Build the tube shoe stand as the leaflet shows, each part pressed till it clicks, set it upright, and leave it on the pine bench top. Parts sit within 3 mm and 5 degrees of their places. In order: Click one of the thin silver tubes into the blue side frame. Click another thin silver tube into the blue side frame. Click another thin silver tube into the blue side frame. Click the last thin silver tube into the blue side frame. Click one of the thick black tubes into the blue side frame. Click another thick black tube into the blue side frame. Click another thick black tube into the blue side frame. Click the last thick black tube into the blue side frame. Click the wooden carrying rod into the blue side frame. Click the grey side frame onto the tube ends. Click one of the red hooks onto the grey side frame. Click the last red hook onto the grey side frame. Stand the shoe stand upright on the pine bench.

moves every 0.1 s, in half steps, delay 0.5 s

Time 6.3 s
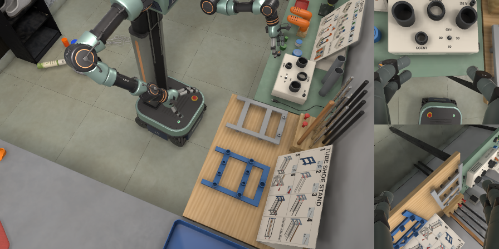C561 R494796441571568519547435560126t500425646i512574647m488574647e399698428 L612787520539587469455488411080t500553646i512456647m488456647e524759577

R488502524499510508500e481514519 L408522559479494469500t500488500i500506500m500506500
R486504524500512510500e476516526 L423512564485490470500t500487500i500504500m500504500
R484506527500514514500e471524535 L438508568490486471500t500494499i500502499m500502499
R480506529502514516500e466528544 L457502563492484477500t500490497i500509498m500509498
R477508532503514518500e465532552 L472500555495484483500t500496500i500501500m500501500
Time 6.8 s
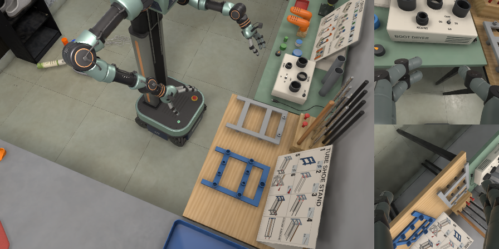C561 R491797445569572511556438555126t500425646i512574647m488574647e397697429 L592799532559565452450483415050t500540646i512473647m488473647e487760598

R476510530501512518500 L483498545498486486500t500491498i500506499m500506499
R478512526500512516500 L486498543500486488500t500483494i500511496m500511496
R475512524502512516500 L489496544500486490500t500500501i500497501m500497501
R473514522503512518500 L487498549502484490500t500505502
R473516522503512520500 L488496556502480488500
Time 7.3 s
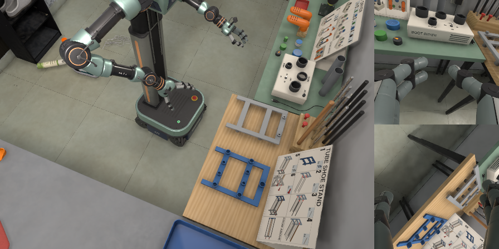C561 R487799451561579504568444547126t500425646i512574647m488574647e390703437 L573802548578541452454485412028t500526645i512480646m488480646e463747611

R473518522503514520500 L490494564502478488500
R471518523503514520500 L489490576504474487500i500499500m500499500
R471520521503514518500 L489488587506470485500
R473520520503514518500 L490486593508466485500
R475520520503514520500 L493484596508464487500
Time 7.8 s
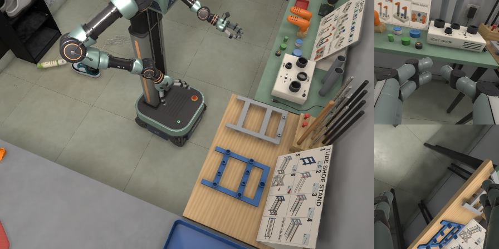C561 R479803458548588498581456538126t500425646i512574647m488574647e382712454 L568801561588531463465489407017t500517644i512483646m488483646e458741616

R475520520503514520500 L494484596506464489500
R475520522505514517500 L494484594506464489500
R477520524505514517500 L494482592506464489500
R477520524505514517500 L496478592506464489500
R478518526505514517500 L498476589504464489500
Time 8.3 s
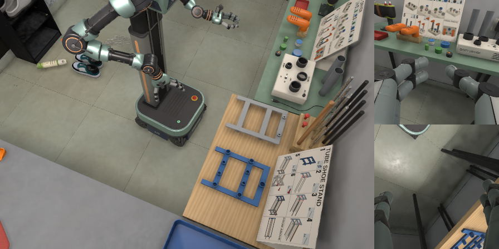C561 R471808464532595496592470525126t500425646i512574647m488574647e380722474 L565798583597520488488497401025t500521645i512480647m488480647e455736621

R480516527505514517500 L497474587504462489500
R484514525504512516500 L496474582502462490500
R485512521504510514500 L497474573500464490500
R488510516503508510500 L499476559499470492500
R494506511503506506500 L500482540499480494500
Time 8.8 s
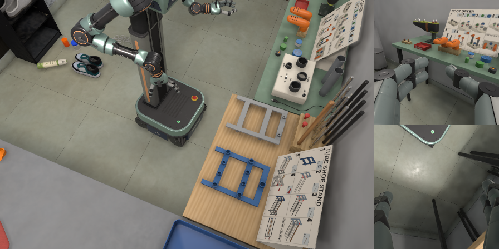C561 R463814470515599496598486512126t500425646i512574647m488574647e383730493 L563793610597510521521502402025t500522645i512480647m488480647e456733628

R497504507503504504500 L501488522499488496500
hold
L502498500
hold
hold
